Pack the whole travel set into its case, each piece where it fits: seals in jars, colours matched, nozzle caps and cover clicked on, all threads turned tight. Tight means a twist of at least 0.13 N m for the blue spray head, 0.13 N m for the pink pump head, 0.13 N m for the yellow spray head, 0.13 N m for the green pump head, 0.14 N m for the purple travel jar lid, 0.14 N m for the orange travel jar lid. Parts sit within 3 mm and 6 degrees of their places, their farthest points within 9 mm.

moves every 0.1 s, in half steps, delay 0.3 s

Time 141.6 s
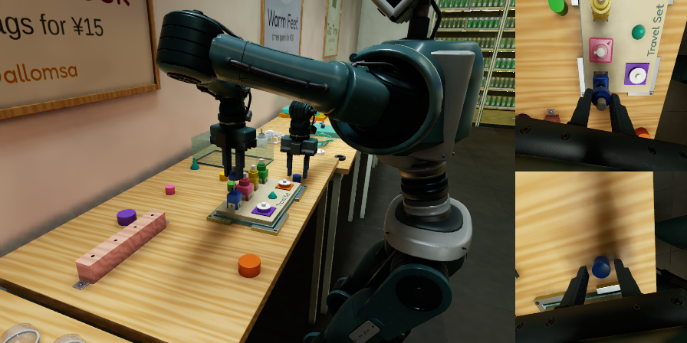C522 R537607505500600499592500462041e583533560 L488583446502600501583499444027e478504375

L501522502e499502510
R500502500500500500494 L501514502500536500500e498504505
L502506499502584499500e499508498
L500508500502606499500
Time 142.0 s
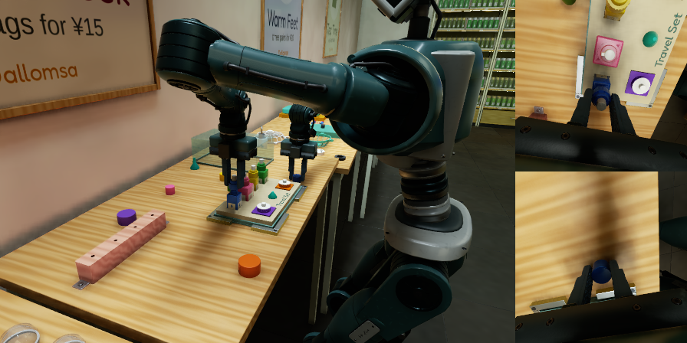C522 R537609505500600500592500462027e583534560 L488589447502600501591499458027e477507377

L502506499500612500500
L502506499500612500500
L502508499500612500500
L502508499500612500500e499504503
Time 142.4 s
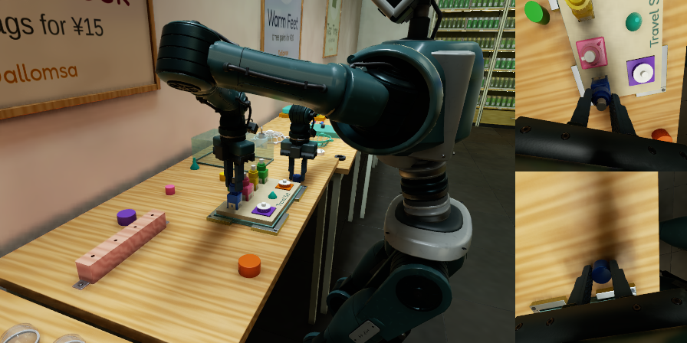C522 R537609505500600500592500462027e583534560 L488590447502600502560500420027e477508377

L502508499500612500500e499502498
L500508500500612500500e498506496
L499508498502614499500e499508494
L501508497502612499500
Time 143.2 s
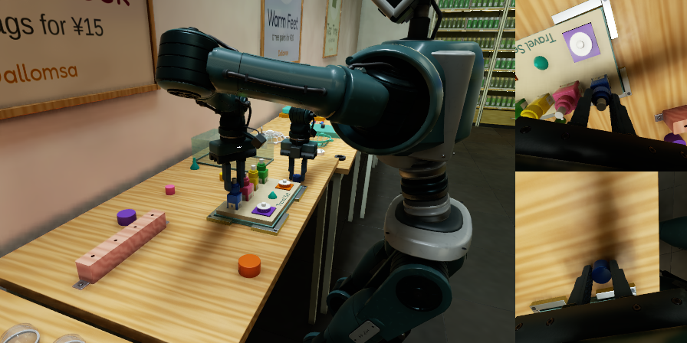C522 R537609505500600500592500462027e583534560 L488590447501600502415502448027e476510376

L501506497500612500500
L499506498500612500500
L499506498500610500500e500502500
L499506498500612500500
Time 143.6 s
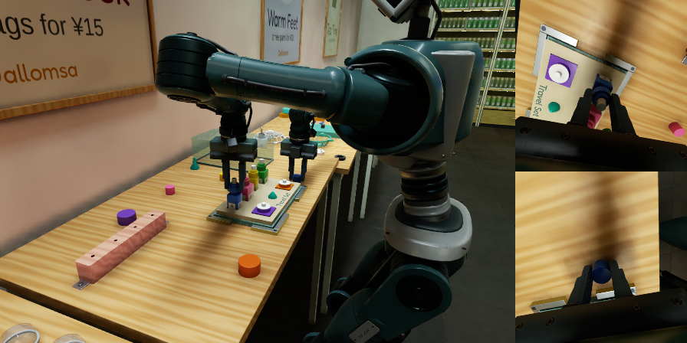C522 R537609505500600500592500462027e583534560 L488590447501600502404501529027e476511376

L499506498500612500500
L499506498500612500500
L497506499500610500500e499504498
L497506499500610500500
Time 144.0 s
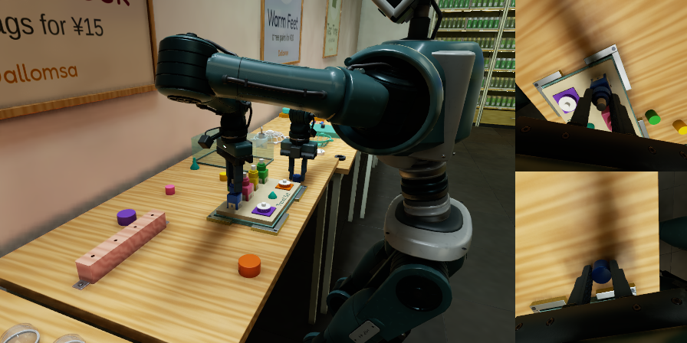C522 R537609505500600500592500462027e583534560 L488590447501600501458499591027e476512376

L498506501500612500500
L500506500502612499500e500502500
L500506500502612499500
L500506500502612499500
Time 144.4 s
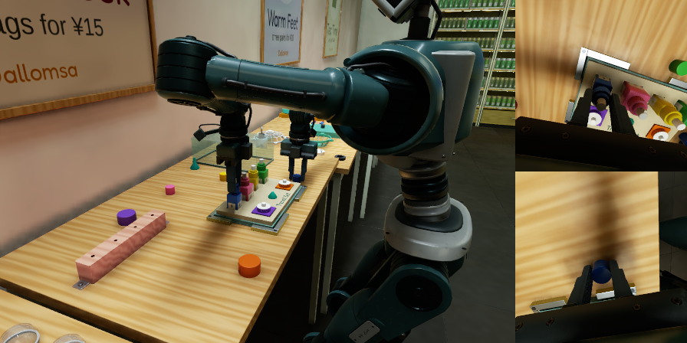C522 R537609505500600500592500462027e583534560 L488590447502600501538498592027e476513376

L500506500502604499500
L500506500502566499500
L500506500500526500500
hold
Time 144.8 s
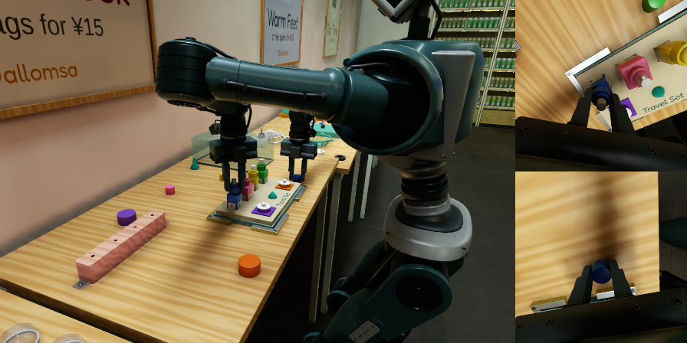C522 R537609505500600500592500462027e583534560 L488590447501600501594498533027e476513375

hold
L501504502502500499510
L502502504500492500508
L501500502499454498500e500494504
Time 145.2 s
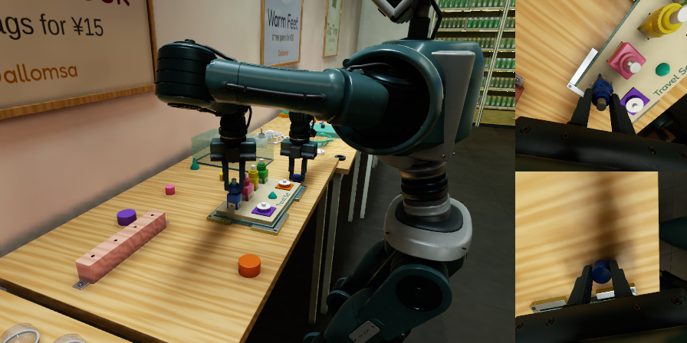C522 R537609505500600500592500462027e583534560 L488590447501600501600499505027e476514375

L501498502499414498500
L500498500500396500500
L500500500500390500500e501494502
L500500500500390500500
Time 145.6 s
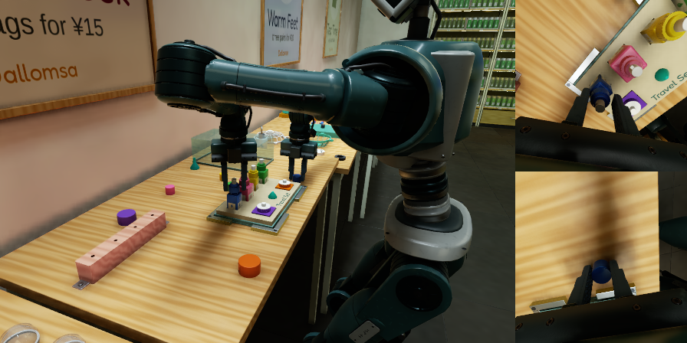C522 R537609505500600499592500462027e583534560 L488591447502600501598498520035e476514376

L498500501499392498500
L500500500499390498500e501496502
L500500500498390501500
L500500500498390501500
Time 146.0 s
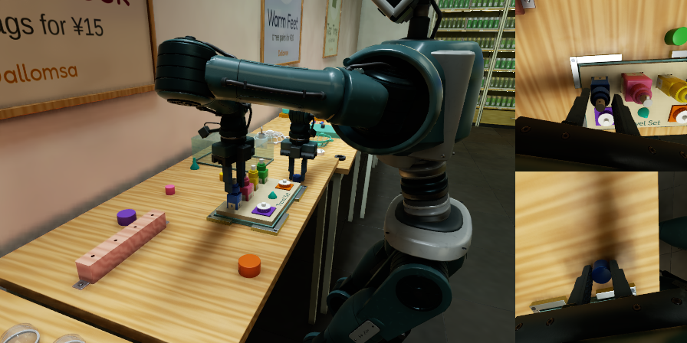C522 R537609505500600499592500462027e583534560 L488591447501600502553498585035e476513376

L500500500500392500500e500496500
L500500500500390500500
L500500500500390500500
L500502500500392500500e501494502
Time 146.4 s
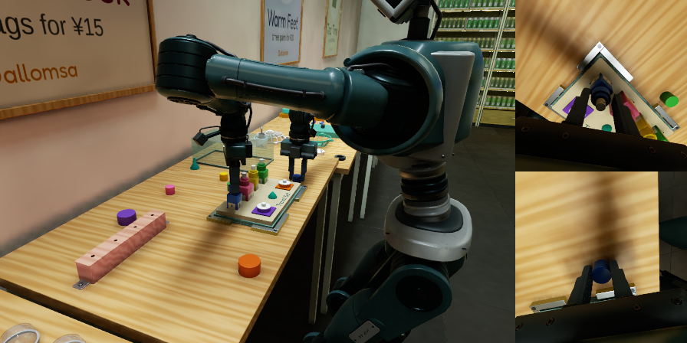C522 R537609505500600499592500462027e583534560 L488591447501600501473500596035e476512376

L500500500500392500500
L500500500499390498500
L498500501499390498500e501494502
L498500501500390500500
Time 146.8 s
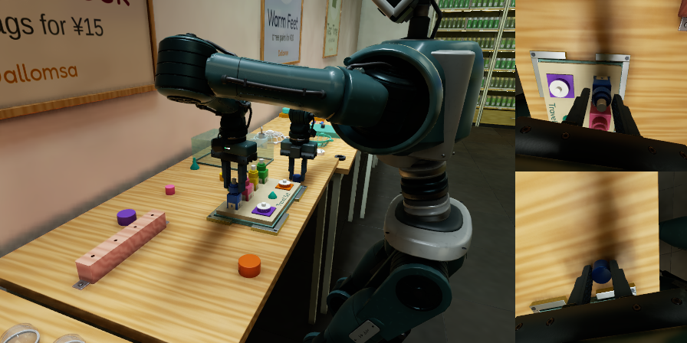C522 R537609505500600500592500462027e583534560 L488591447502600501411501545035e476511376

L500500500498392501500
L502500499500392500500
L500500500500390500500e502492504
L500500500499390498500
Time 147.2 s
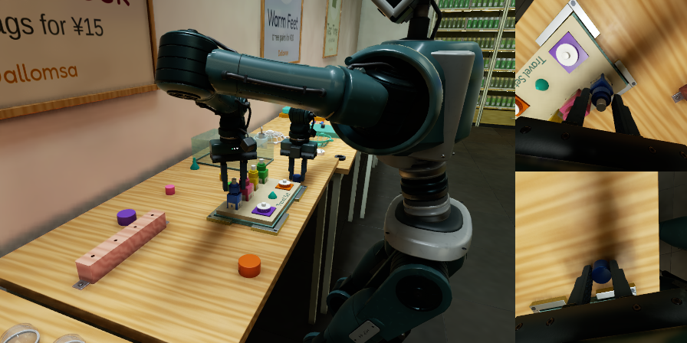C522 R537609505500600499592500462027e583534560 L488591447502600502407502463035e476510377

L500500500499390498500
L500500500498392501500e500492504
L500500500498390501500
L499500503500390500500
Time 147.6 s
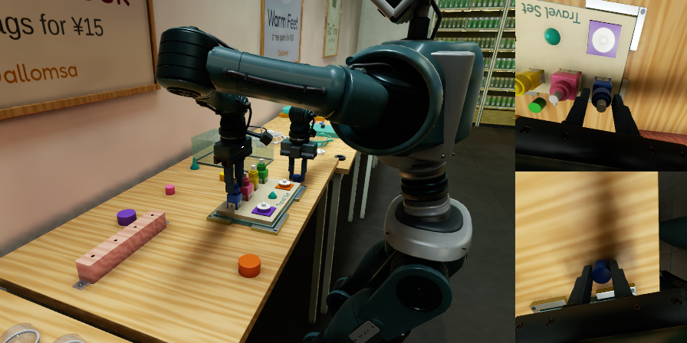C522 R537609505500600499592500462027e583534560 L488591447502600502465502406035e476509377

L500502500499390498500e502492504
L500500500499390498500
L500500500500398500500
L500500500500438500500
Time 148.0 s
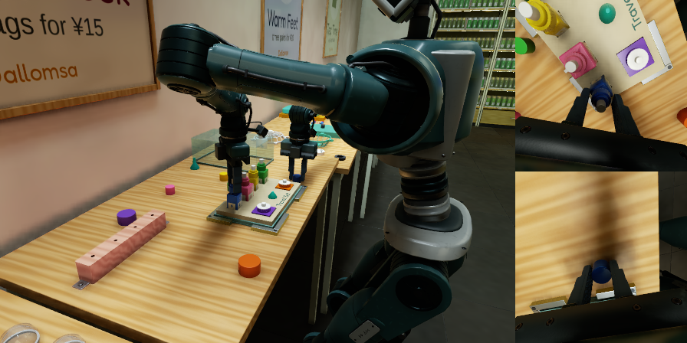C522 R537609505500600499592500462027e583534560 L488591447501600501546501411035e476508377

L500500500500478500500
hold
L500500500500500500488
hold
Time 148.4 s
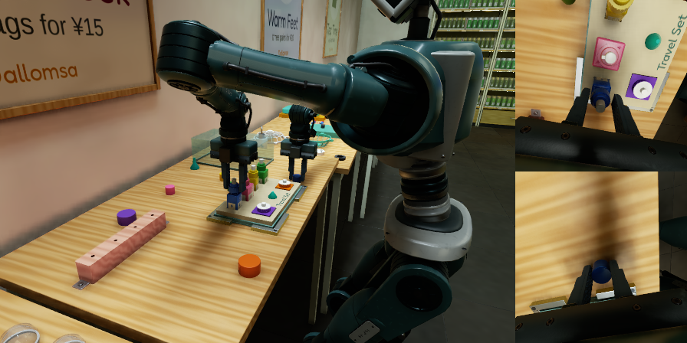C522 R537609505500600500592500462027e583534560 L488591447502600502592499460035e477507378

hold
hold
L500500500500508500500
L500502500500548500495
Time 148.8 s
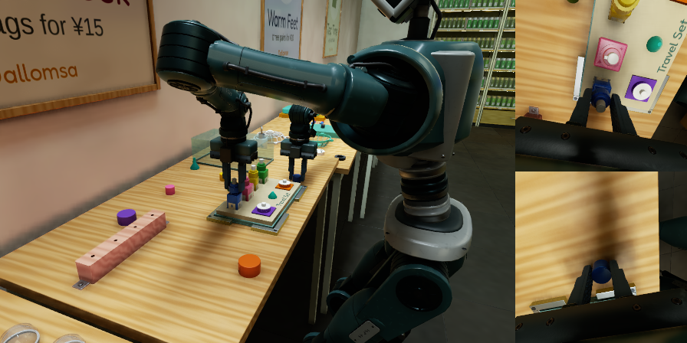C522 R537609505500600499592500462027e583534560 L488591447502600502592499462028e477507378

L500504500500588500500e499502503
L498504501500606500500
L498504501500610500500
L500504500503610501500
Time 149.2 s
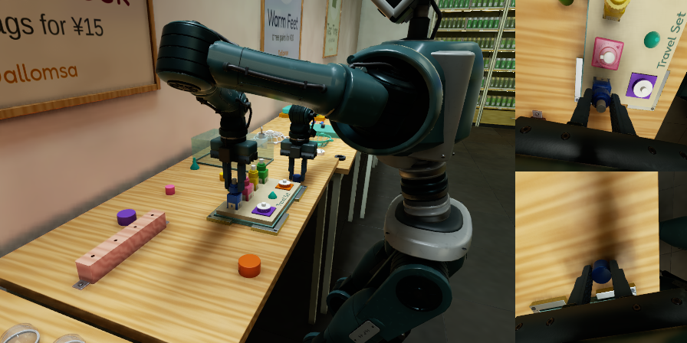C522 R537609505500600499592500462027e583534560 L488591447502600502585499448027e477508378

L498504501503610501500
L499504503503610501500e500502500
L499504503503610501500
L501504502503612501500
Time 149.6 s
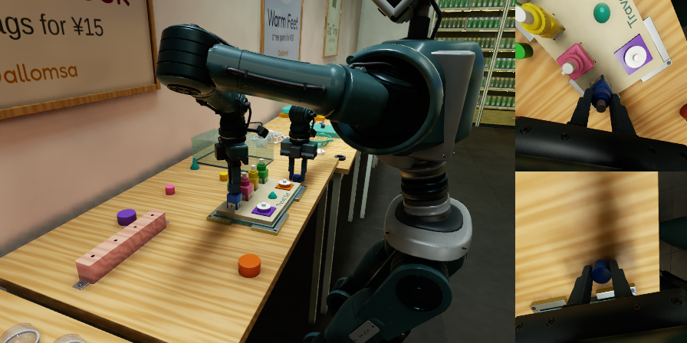C522 R537609505500600500592500462027e583534560 L488591447502600501520501402027e476509377

L501504502502612499500
L501504502502612499500
L502504504502610499500e499502498
L502504504504610498500
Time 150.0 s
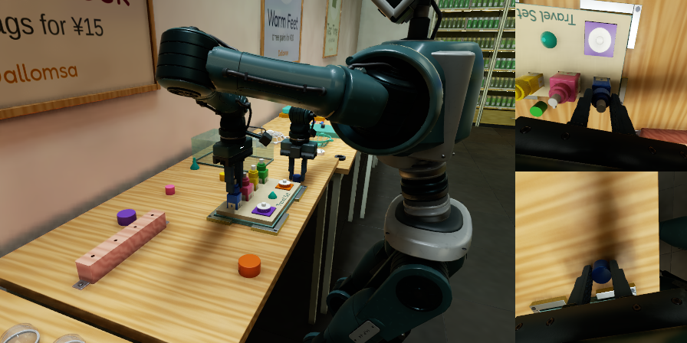C522 R537609505500600500592500462027e583534560 L488591447502600501441501419027e476510377

L502504504504610498500
L502504504502610499500
L504504503502612499500e500502500
L503504501501612497500
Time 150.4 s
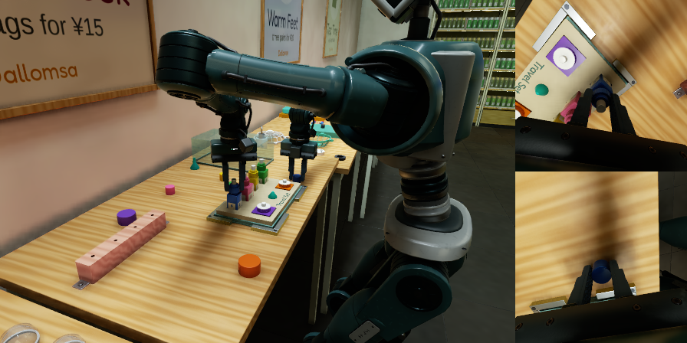C522 R537609505500600500592500462027e583534560 L488591447501600501401501490027e476511377

L503504501501610497500
L501504502502610499500
L503504501502610499500e500500500
L503504501500610500500
